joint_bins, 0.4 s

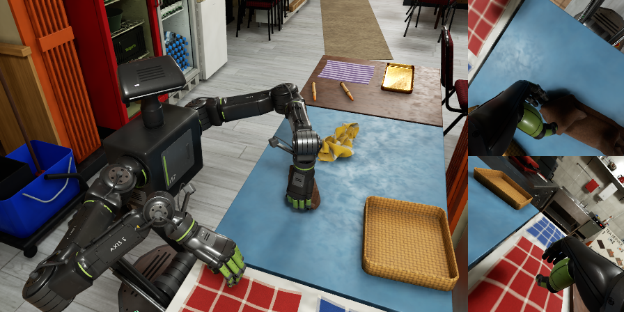R joints 62 76 -31 127 75 -82 37, 430 -300 935, 17 3 -99, 97 16 17, 34, tips 15 22 124, 21 71 125, 4 71 125, -12 72 121, -27 74 109. L joints 105 24 -96 87 102 -93 -34, 473 125 861, 7 63 -77, 8 77 64, 50, tips 15 -14 124, 21 -79 125, 4 -79 125, -13 -80 121, -28 -82 109. Torso joints 234. Base. Camera 725 -786 1661, -39 72 -58, 89 46 -3

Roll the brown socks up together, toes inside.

128 128 128 128 128 128 128 91 128 128 128 128 128 128 128 128 128 128 128 128 128 128 128 119 137 124 137 119 134 120 133 128 128 128 128 128 128 128 128 128 128 128 128 128 128 128 128 128 128 128
